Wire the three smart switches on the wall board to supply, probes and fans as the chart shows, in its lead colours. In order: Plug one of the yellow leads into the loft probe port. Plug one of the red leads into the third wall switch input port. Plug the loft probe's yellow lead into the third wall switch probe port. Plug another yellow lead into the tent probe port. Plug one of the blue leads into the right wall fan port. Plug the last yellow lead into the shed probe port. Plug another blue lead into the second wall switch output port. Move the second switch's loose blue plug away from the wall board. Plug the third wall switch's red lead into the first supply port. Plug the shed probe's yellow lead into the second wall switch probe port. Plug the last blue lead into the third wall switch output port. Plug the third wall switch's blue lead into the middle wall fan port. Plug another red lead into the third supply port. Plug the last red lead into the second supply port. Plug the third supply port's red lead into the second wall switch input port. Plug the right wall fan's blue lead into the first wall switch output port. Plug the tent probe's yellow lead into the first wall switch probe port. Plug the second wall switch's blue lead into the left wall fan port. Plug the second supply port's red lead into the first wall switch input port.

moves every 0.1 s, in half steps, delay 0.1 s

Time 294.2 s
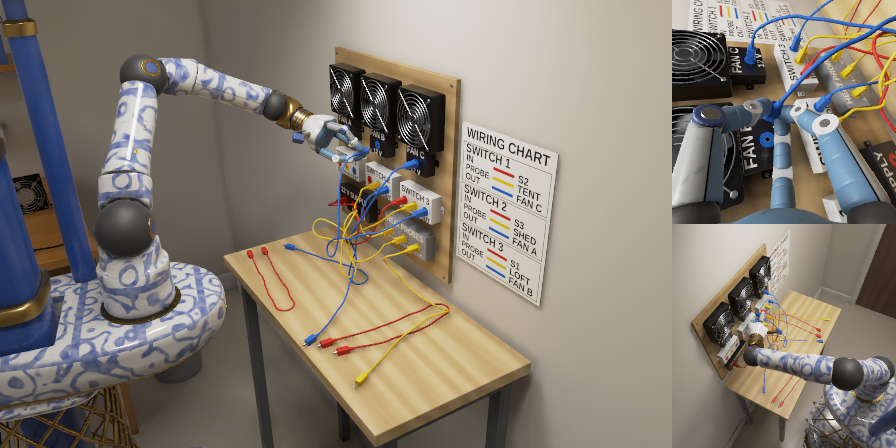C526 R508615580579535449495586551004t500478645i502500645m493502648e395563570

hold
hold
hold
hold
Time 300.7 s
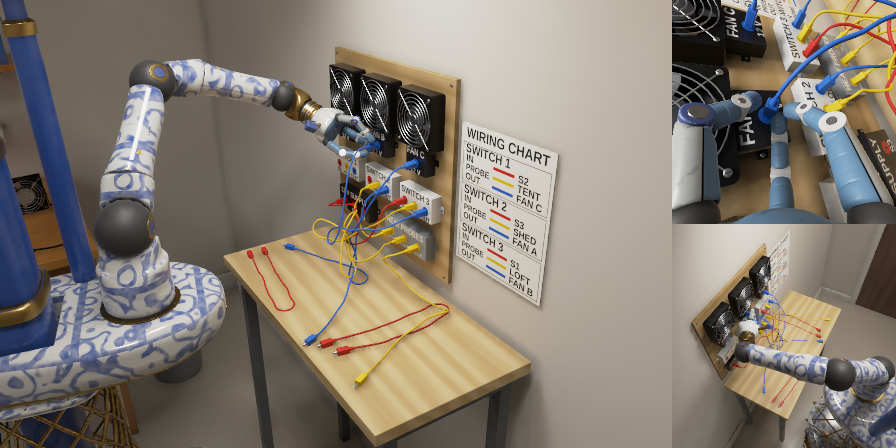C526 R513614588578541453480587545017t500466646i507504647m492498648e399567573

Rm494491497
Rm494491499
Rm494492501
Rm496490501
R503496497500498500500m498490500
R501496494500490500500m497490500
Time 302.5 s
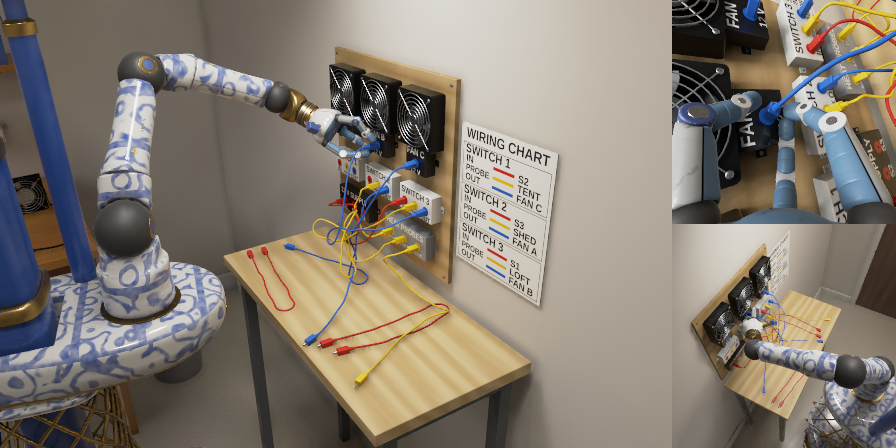C526 R513614587583543464473587542021t500466646i507504647m496512644e395561568

Rm497492502
hold
hold
hold
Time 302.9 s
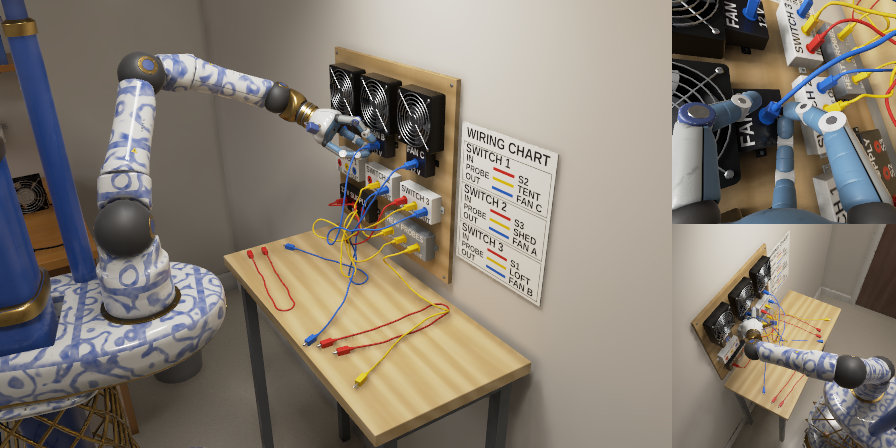C526 R513614587583543464473587542018t500466646i507504647m492505646e395561568

hold
Rt500504500i496498500m503498500
Rt500505500m504497500
hold
Rt500505500
Rt500505500
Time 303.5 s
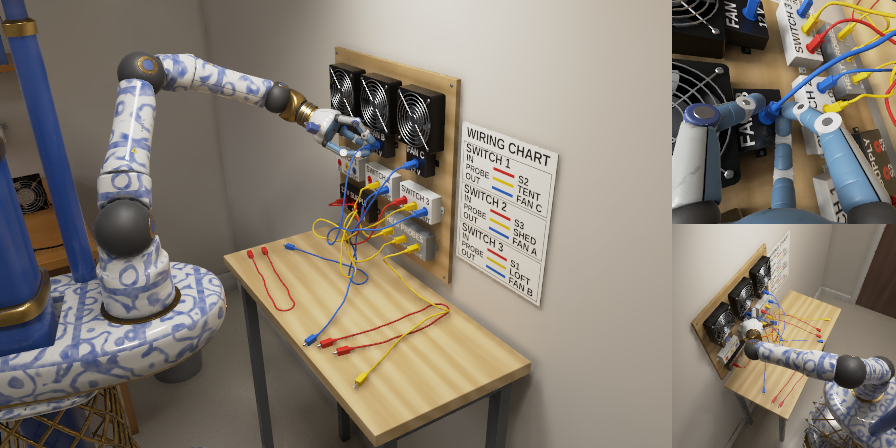C526 R513614587583543464473587542012t500471646i506502648m493503648e395561568

Rt500505500
Rt500505500
Rt500505498i489496494m510495494
Rt500519491i473486479m526486480
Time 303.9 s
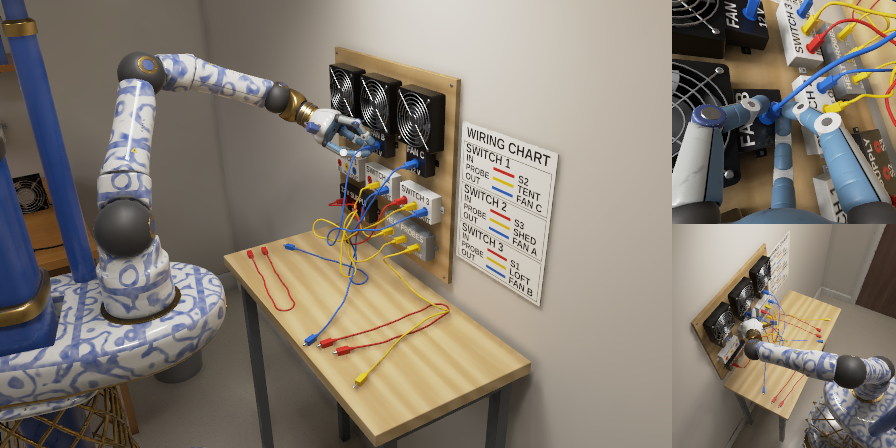C526 R513614587583543464473587542009t500476647i506502648m494503648e395561568

R498502498502500498500t500531481i460479458m538479459
R494502499502502498500t500537474i456476444m543477446
R494500499502502498500
R496500499503502495500
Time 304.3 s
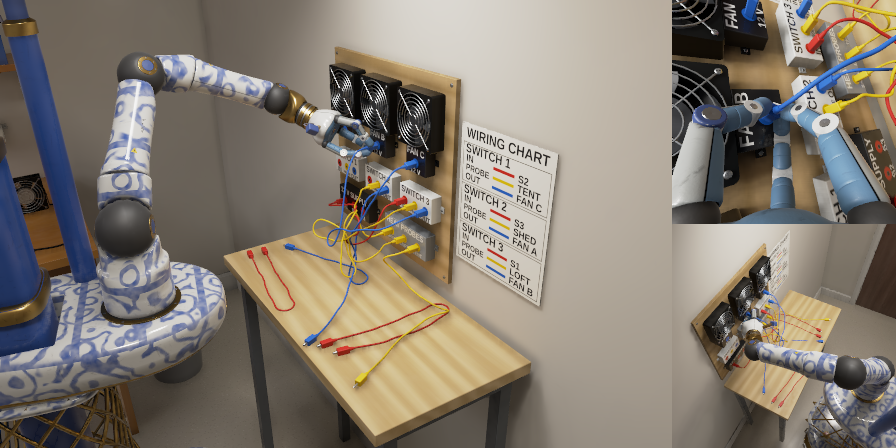C526 R513614587583542464475587543004t500478645i504501646m495500646e394562569

R498500500
R500500502
R505500503
R510500506
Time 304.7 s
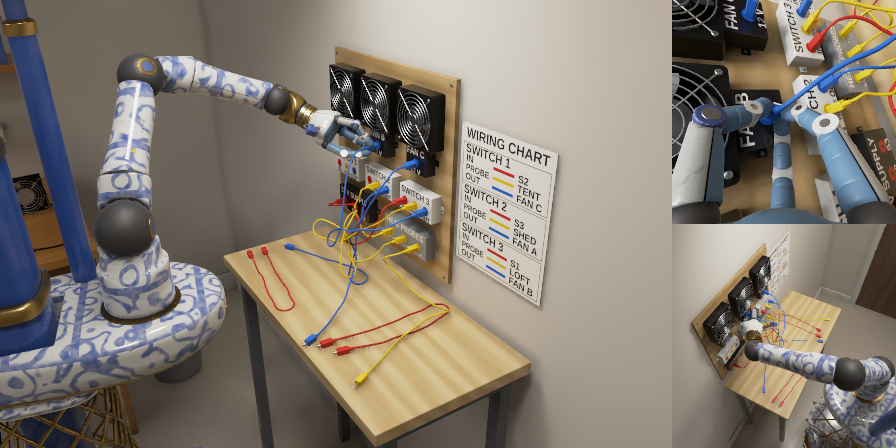C526 R513614587584541464476586544004t500479644i504501647m495501646e395563570

R512502508t500535476
R514502509
R514502509
hold
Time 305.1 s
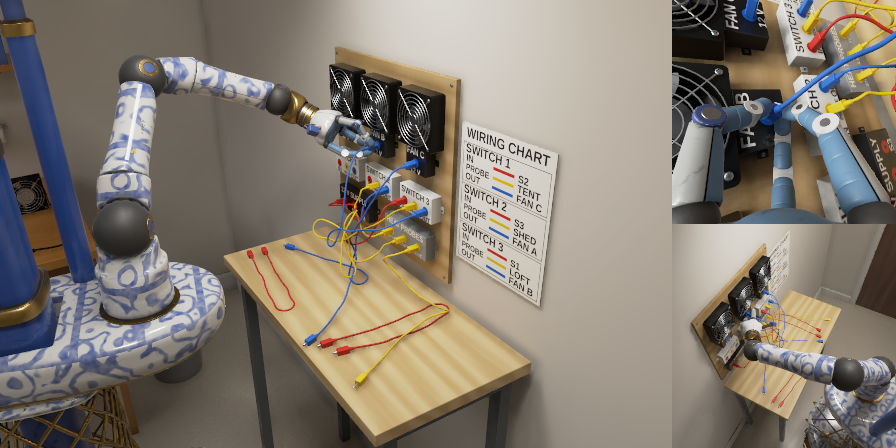C526 R514614587583541463477587544004t500479644i505500647m496501646e395563571

R506502507
R501500504
R498500502
R498498500
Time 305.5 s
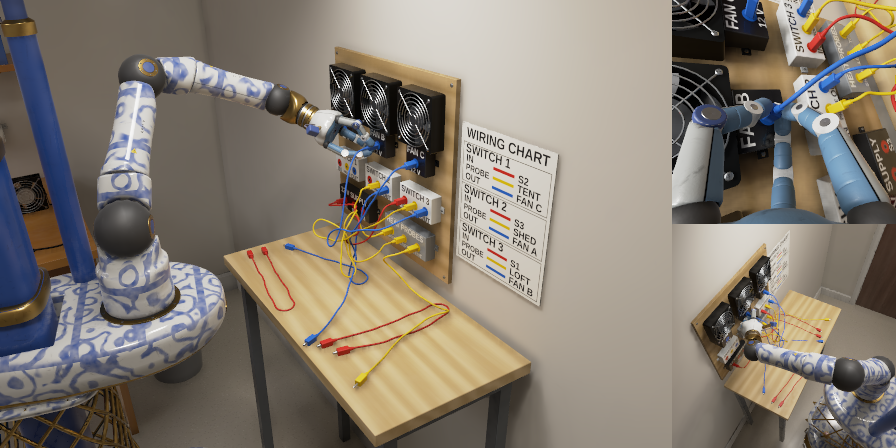C526 R514614587584541464477587544004t500479644i505500647m496501646e395563570

hold
R498498502
hold
hold
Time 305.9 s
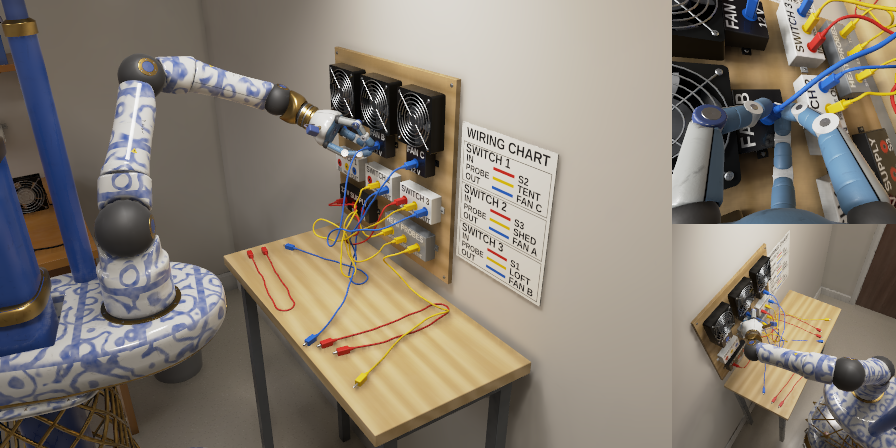C526 R513614587584541464476587544004t500479644i505501647m496501646e395563570

Rt500502497i481491485m517492488
Rt500477499i502503500m497503501
Rt500479498
Rt500478497
Rt500498501m500502500
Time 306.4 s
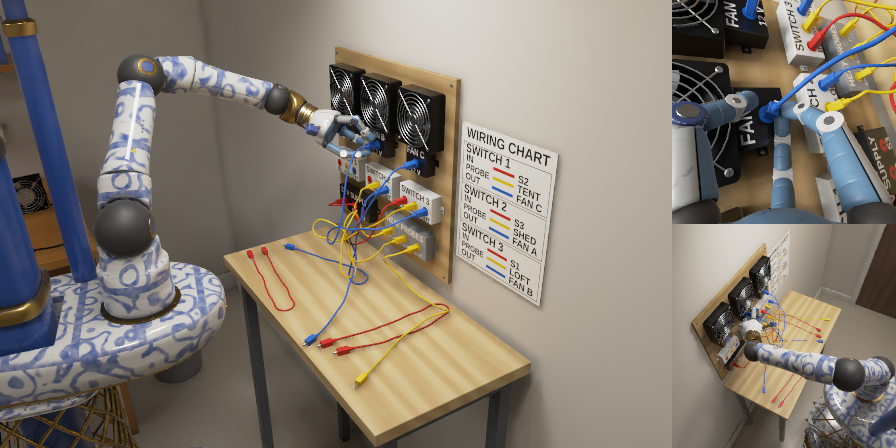C526 R513614587584541464476587544023t500458643i507503647m493503647e394563570

Rt500507503
Rt500511504
hold
hold
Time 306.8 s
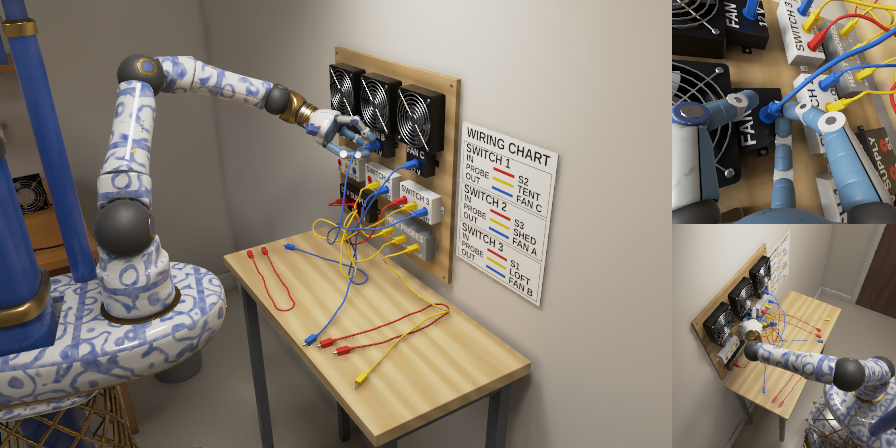C526 R513614587584541464476587544018t500465646i507503647m493504647e394563570

hold
hold
R484494503
R465488508
R444480514500502500500
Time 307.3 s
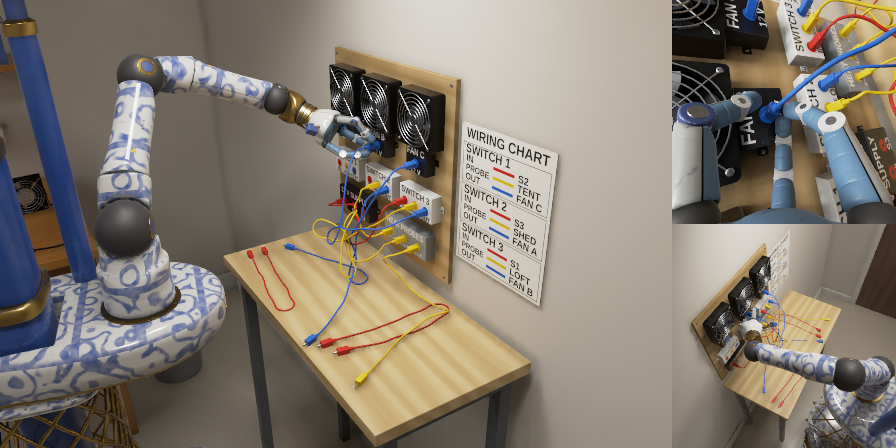C526 R511613588584541464476587544018t500466646i507503647m493504647e392561569

R430478515500506502500e467482479
R426482508505518503500e476488485
R434490498507528505500e487498497
R458498497505522503500
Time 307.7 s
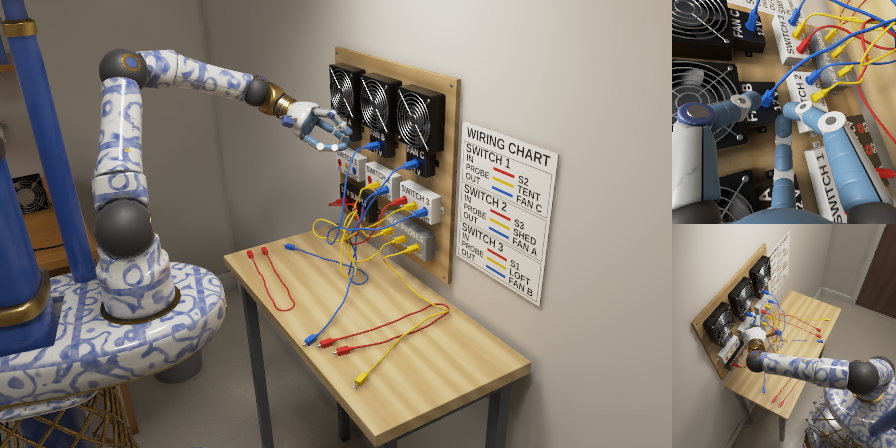C526 R496609589580543458479585548018t500466646i507503647m493504647e386559565

hold
hold
hold
hold
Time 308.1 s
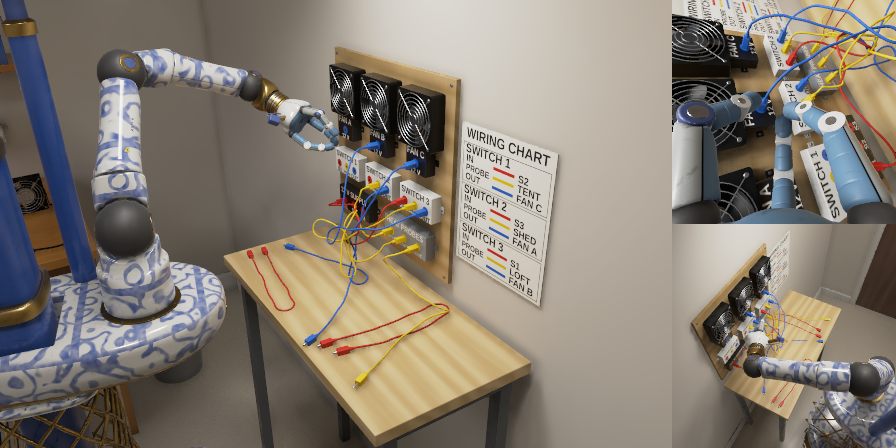C526 R493609589576545453482584551018t500466646i507504647m493504647e386559566

hold
R502498500
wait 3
R500498498
R501492496504502499500
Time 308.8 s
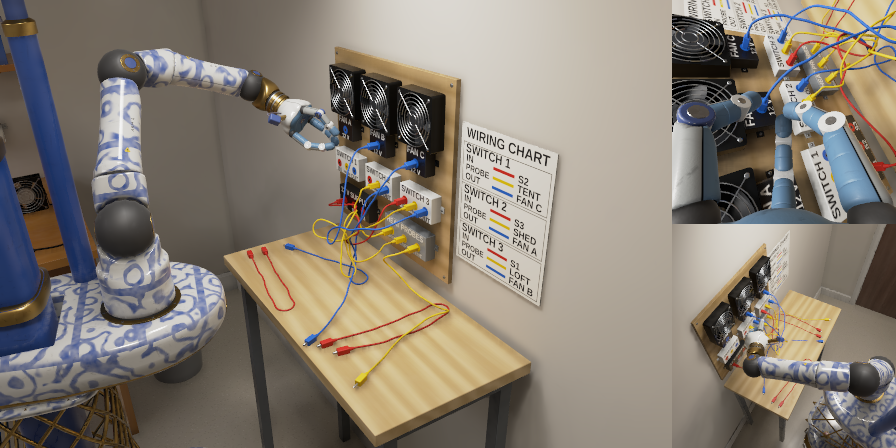C526 R493609589576545453482584551018t500466646i507504647m493504647e386559566

R500478490511506495500
R499464484519508492500
R497452476527512490500e486480472
R499442467534516488500e485476467
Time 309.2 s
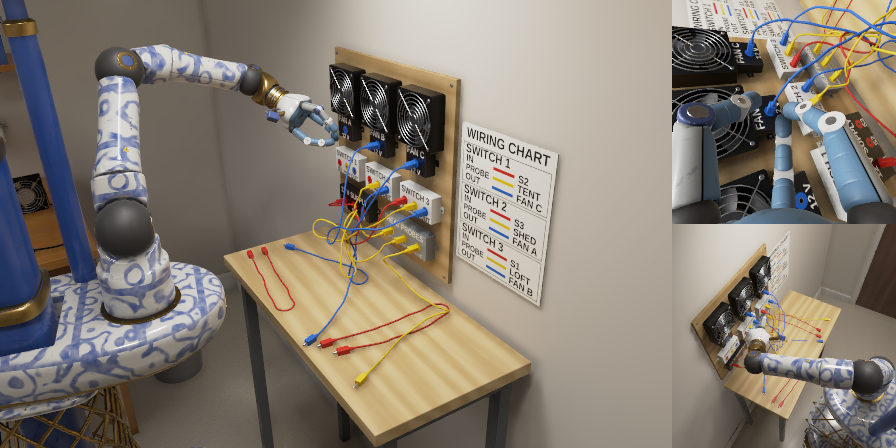C526 R493603586576546455488579560018t500466646i507504647m493504647e384556562

R499434457540520485500e486470456
R500432445546524486500e488466445
R502434434554530486500e491464439
R506440423561534489500e497464431
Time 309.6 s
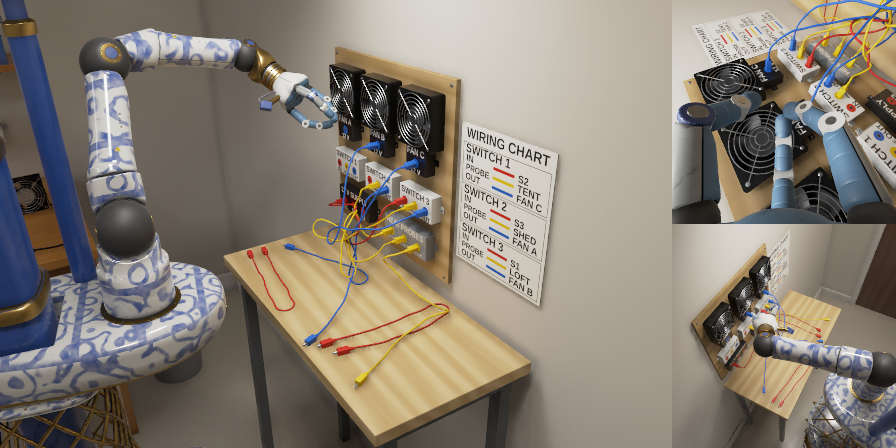C526 R492589576574554459506555584018t500466646i507504647m493504647e382548550

R509454412564538492500
R514472403565542496500
R521492397568548502500e525470419
R526516396569554507500e539474416
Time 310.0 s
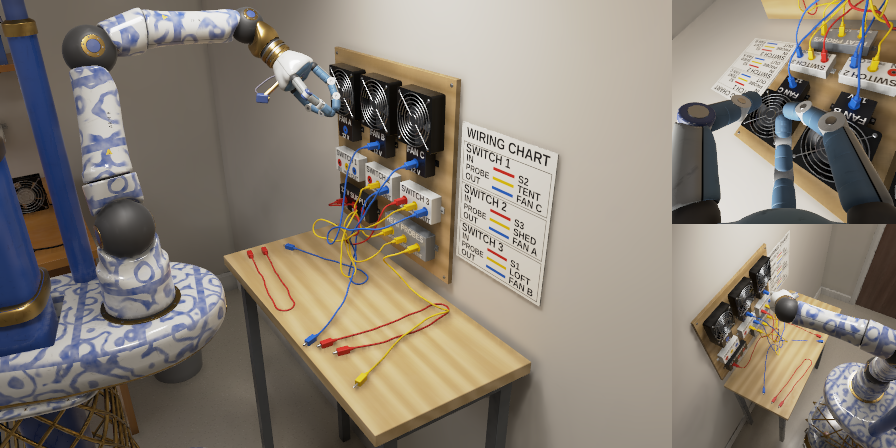C526 R495581557566569469535508593018t500466646i507504647m493504647e385541532

R529542398567558514500e552480417
R528570402562560519500e563488421
R527594408557564525500e573496429
R523614417550568530500e583504441
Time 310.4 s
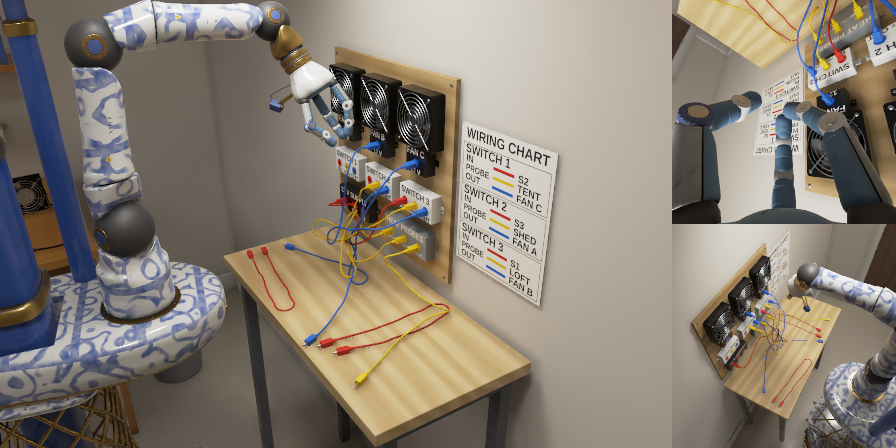C526 R500593535545588484573474563018t500466646i507504647m493504647e399538515

R515630427543572536500e590512452
R503640438533572538500e593520465
R492644444521572538500e592526480
R481644449510572539500e591530495
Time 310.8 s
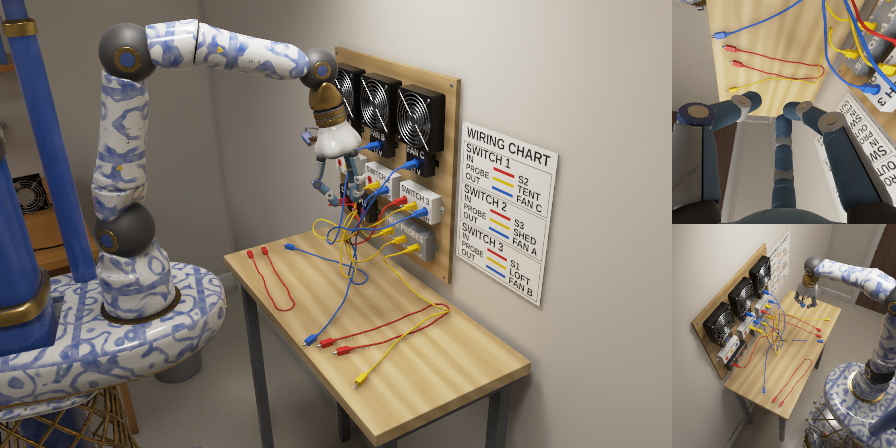C526 R502623520514599496599487507018t500466646i507504647m493504647e419542507

R471636451502570538500e588534508
R463622453496566536500e580538517
R459610454488562531500e571540527
R457596454481558527500e563538533
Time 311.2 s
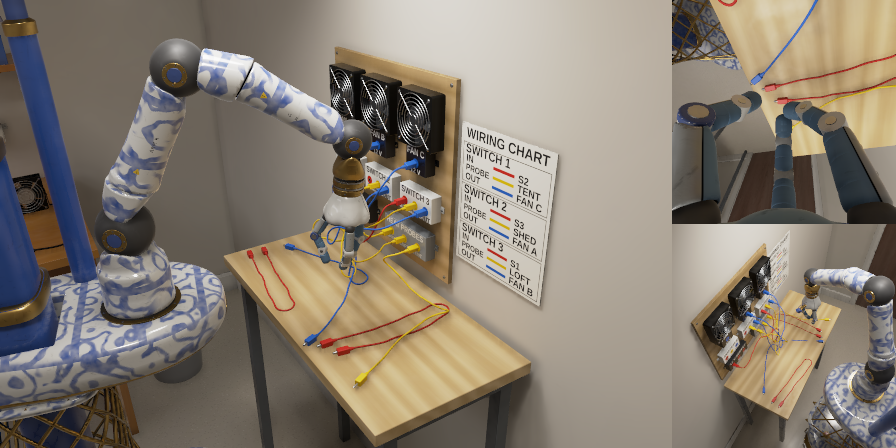C526 R495652510483599498589514456018t500466646i507504647m493504647e437550510

R455580454476552524500e553538538
R458564456474546520500e545536539
R462548459473540516500e538534541
R470534464473534510500e529528539
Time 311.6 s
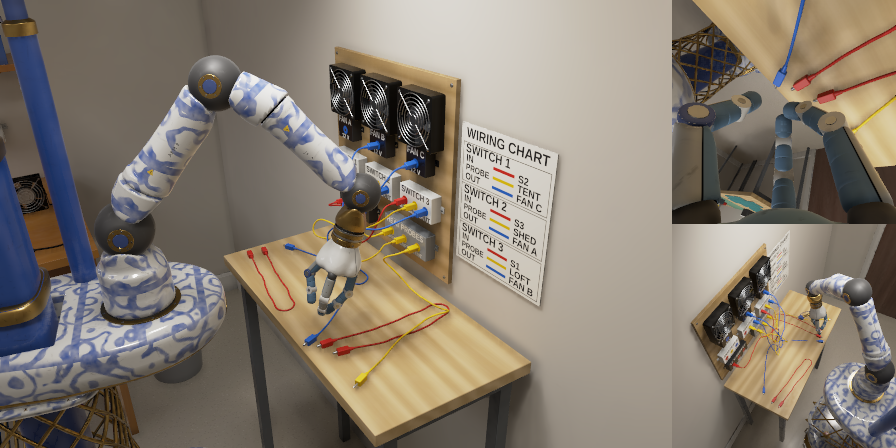C526 R485669500465593491562516423018t500466646i507504647m493504647e448558519

R475526469477528507500e521524532
R480518474481522506500e516522527
R487512478484516503500e511516522
R491506486490510502500e505510515
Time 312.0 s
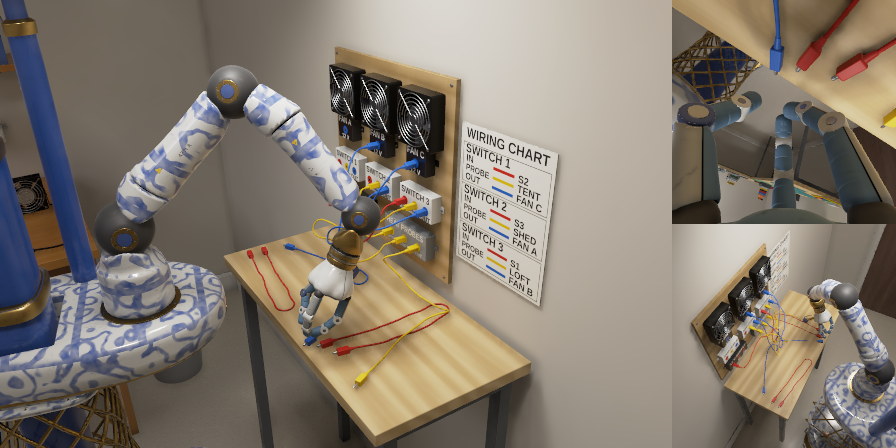C526 R480674493457589485544506411018t500466646i507504647m493504647e451563525

R495502495496504501500
hold
hold
R516504509
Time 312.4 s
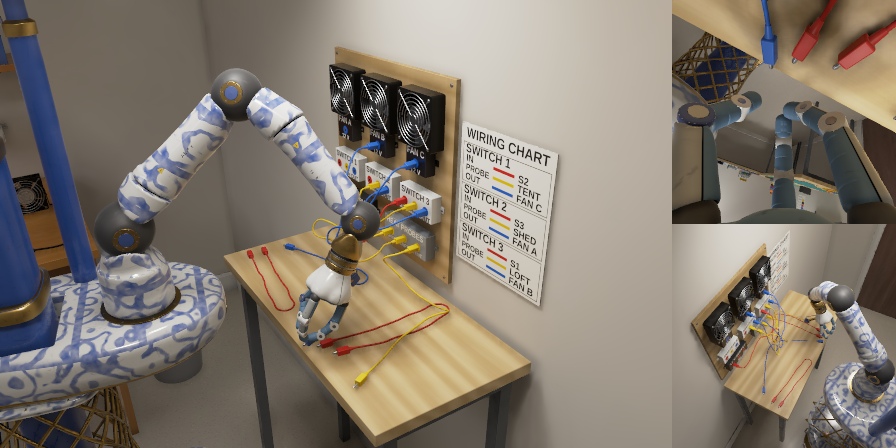C526 R479674492456588483541504409018t500466646i507504647m493504647e452564525

R532510517
R542512522
R540512522
R537512521
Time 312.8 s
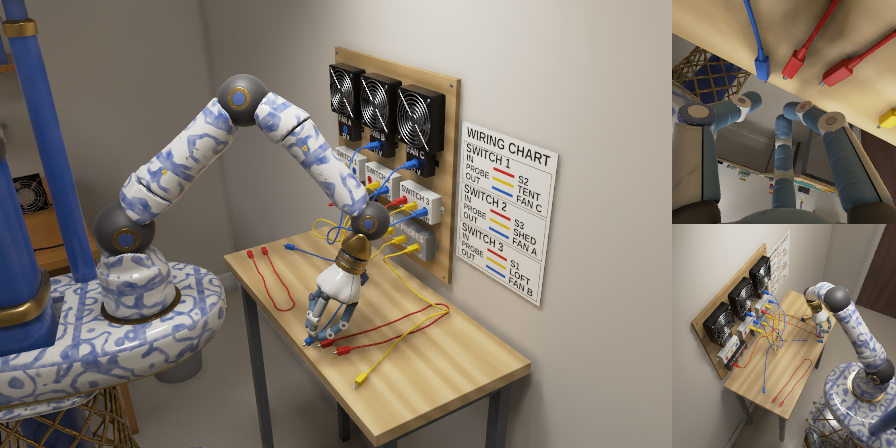C526 R486676495456588483542504409018t500466646i507504647m493504647e456569527

R532510517498500498500
R519504510
R505500503
hold
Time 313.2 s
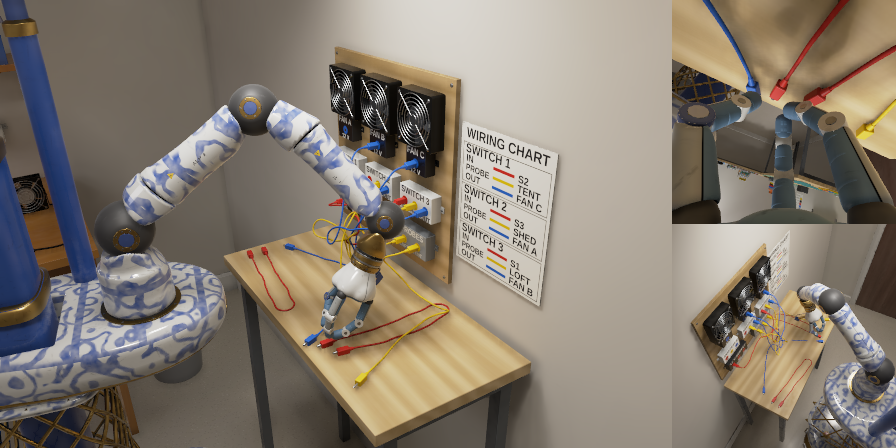C526 R491678499456588482542502409018t500466646i507504647m493504647e458572528

hold
R498514500502502500500
R496526501503504497500
R498530500503504497500
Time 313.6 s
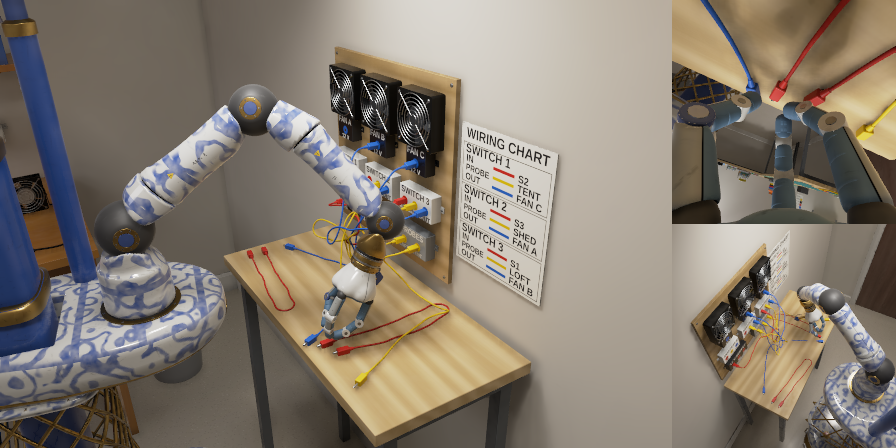C526 R491680499457589484541503409018t500466646i507504647m493504647e459573528

R498526500
R500518500502502498500
R500510500
Ri501501500
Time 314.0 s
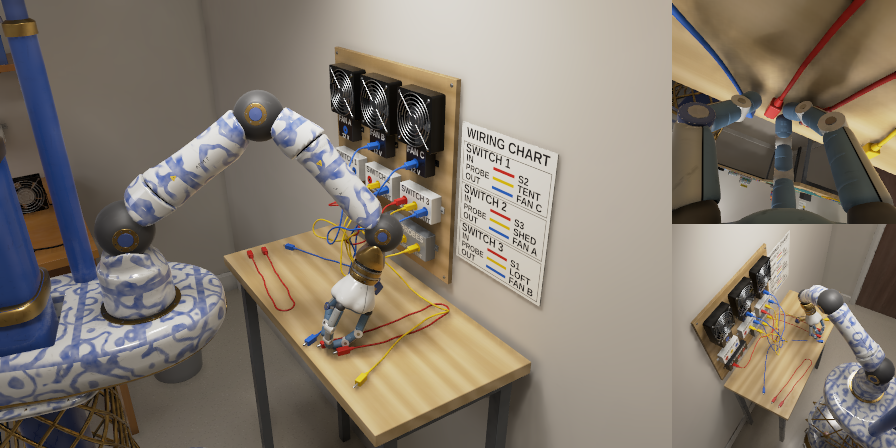C526 R491685499458590486539504408017t500466646i506503646m492504647e460575527

R498504500i503503501
Ri504504502
Ri506505503
Ri508506504
Ri509506505
Rt500502500i500500501m504498499
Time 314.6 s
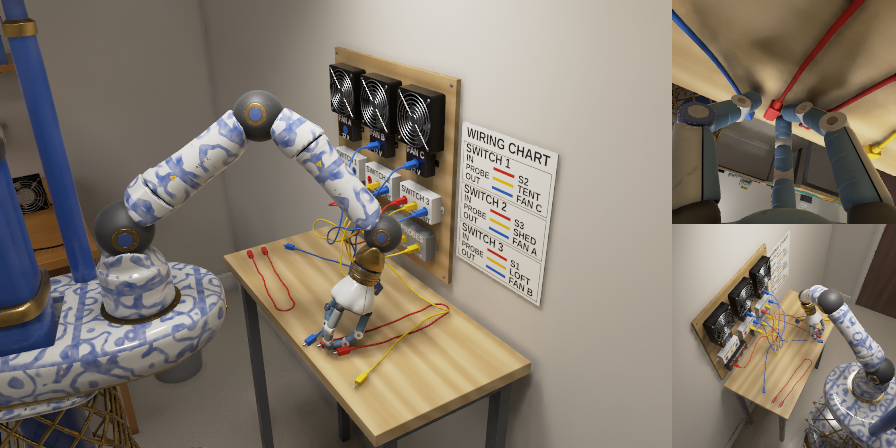C526 R491685499458590486539504408017t500466646i506504645m492504647e460575527

R500504500t500504500i498499501m505498499
R500506500
Rt500504500i499499501
Rt500504501
Rt500504500
Rt500505500
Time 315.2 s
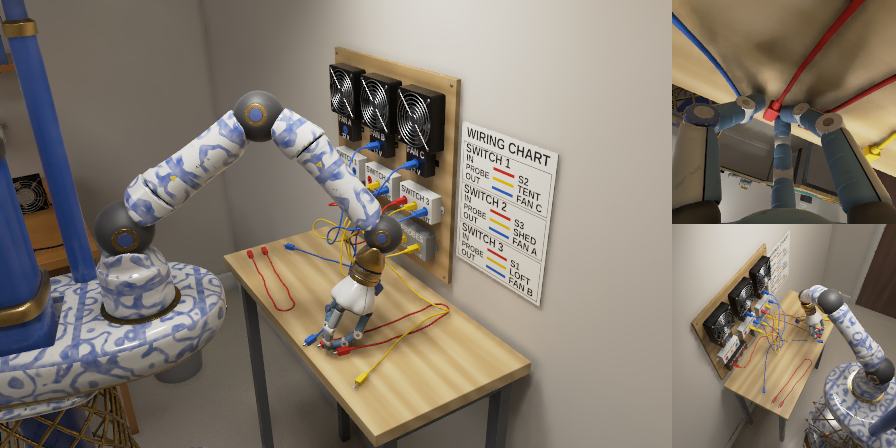C526 R491685499458590486539504408012t500471647i503502645m491503648e460575527

R500502500t500506500i500500501
R498498500
R496484499500498500500t500505500
R492466500500494500500t500512495i486492491m519490488
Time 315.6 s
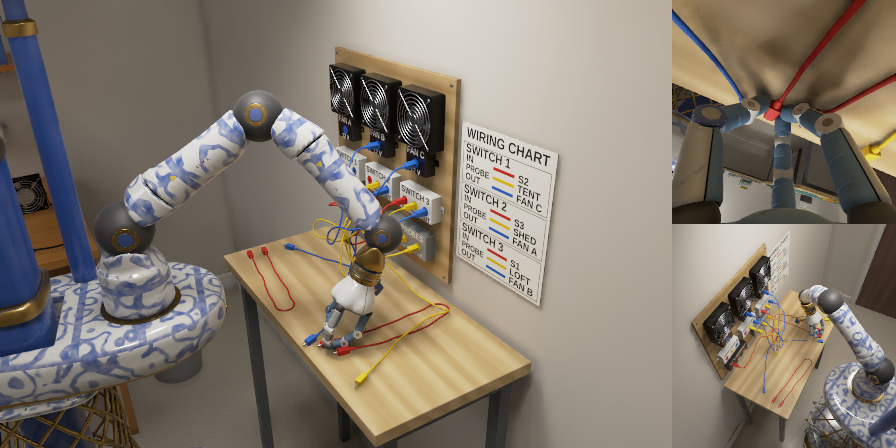C526 R491685499458590486539504408010t500476647i505502647m492504648e460574527

R485450505500486500500t500522488i474485477m530483475
R482446510498478500500t500523487i471484474m532482472
R485464507498484500500t500523488i471484474m533482472
Rt500526486i468482470m536481467
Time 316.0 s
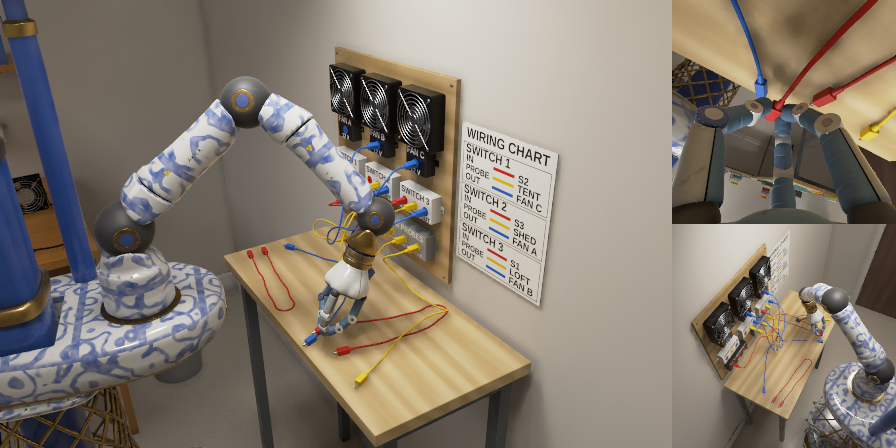C526 R487675500460590481549503413005t500479646i504501646m494502647e453566529

Rt500523488i471484474m532483472
Rm532483472
hold
hold
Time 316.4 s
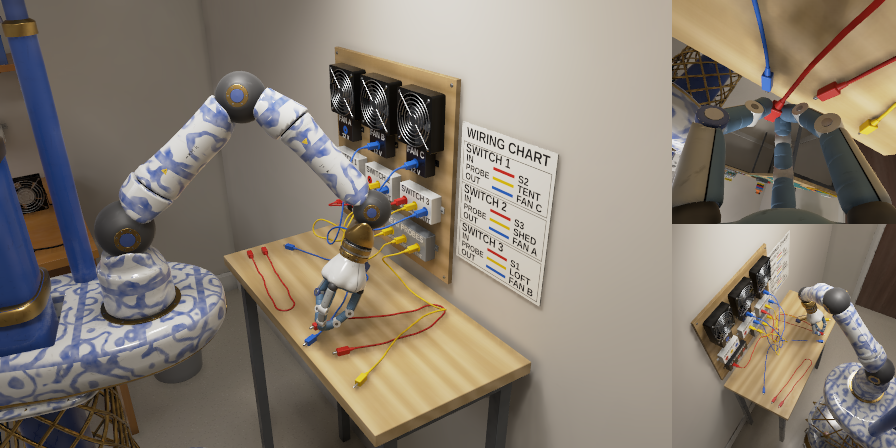C526 R487674500460590480550503413005t500479646i504501646m494502647e453566529

R490490512500484500500
R480480523500468500500
R477480527500462500500
R479484527500462500500
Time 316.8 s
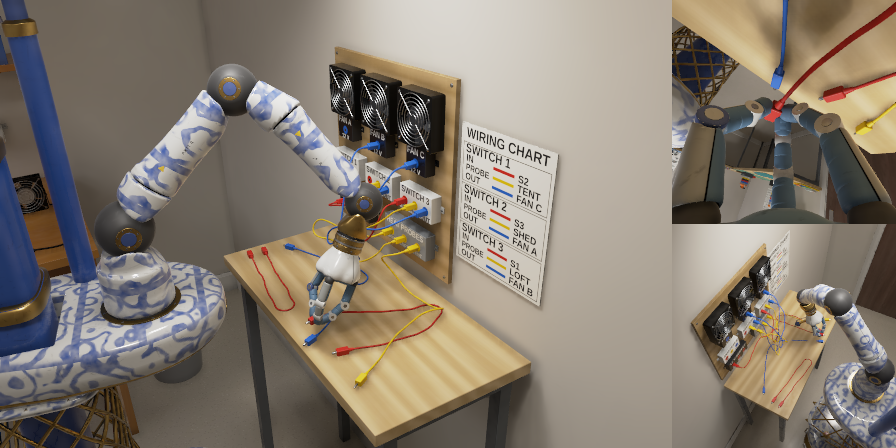C526 R484671504465590473566503425005t500479646i504501646m494502647e447561532

R480486529500462500500
R478488531498464502500
R478488531498464502500
R483488532500462500500
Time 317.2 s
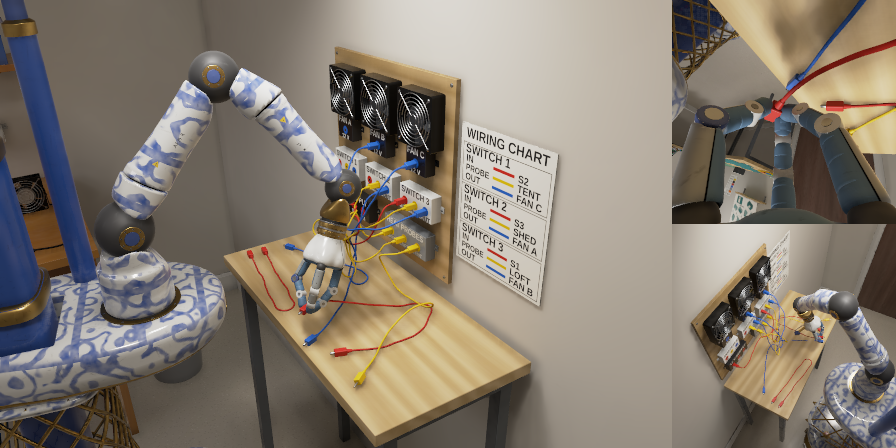C526 R479669510473589464584503446005t500479646i504501646m494502647e438556535

R481488533500462500500
R481488535500464500500
R483488536500464500500
R486488538500462500500
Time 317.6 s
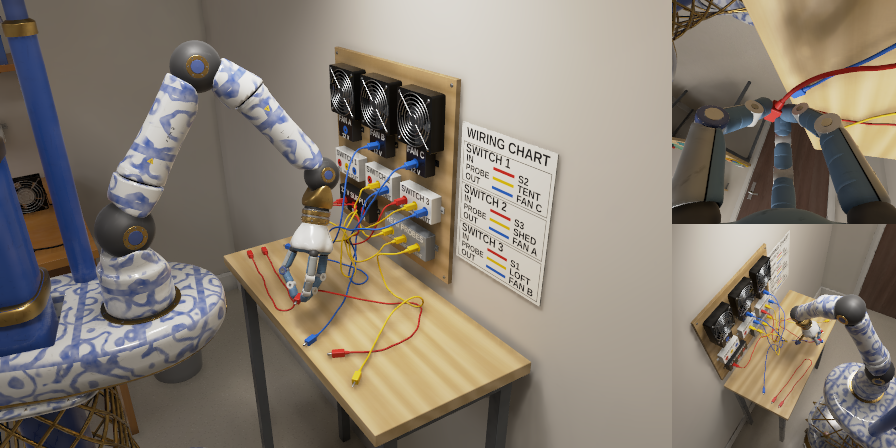C526 R476666517485589458596503473005t500479646i504501646m494502647e430551536

R487488542500462502500
R487488544500462502500
R487490542500464500500
R487490542500464500500
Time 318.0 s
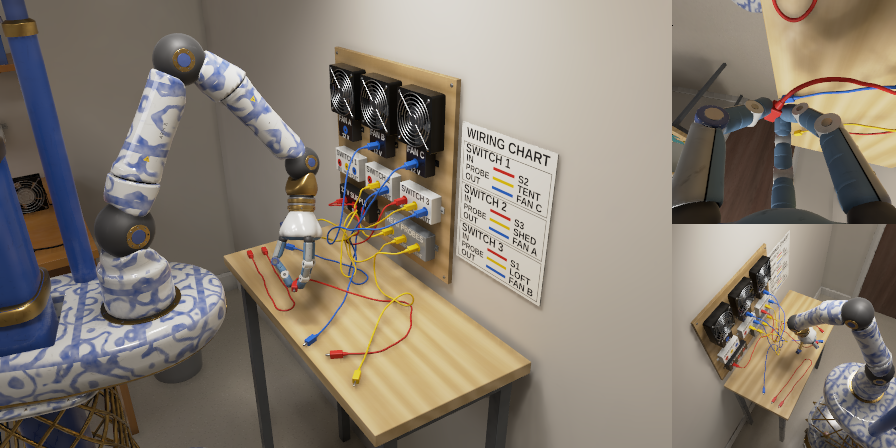C526 R473664527498589455600503501005t500479646i504501646m494502647e423548537

R487490544500462500500
R487490544500462500500
R487490542500464500500
R487490544500464500500
